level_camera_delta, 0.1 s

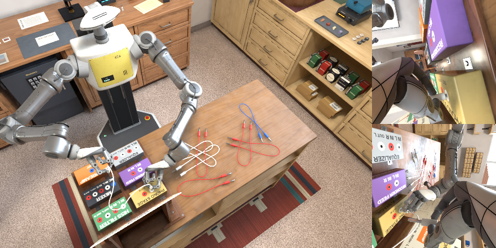R -318 1053 460, 57 59 -57, 71 0 71, 2, tips 17 37 122, 19 62 124, 7 48 69, -11 46 61. L -146 1212 435, -16 49 -86, 99 3 -16, 0, tips 18 -40 122, 19 -63 123, 7 -48 68, -11 -46 60. Base. Camera 1288, 1 83 55, 100 -2 0

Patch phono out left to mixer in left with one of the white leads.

R501501498500500500498t500505499i501495498m500500499r500500500 L499518500501500500500t505465478i508532475m500500500r500500500 B500500500
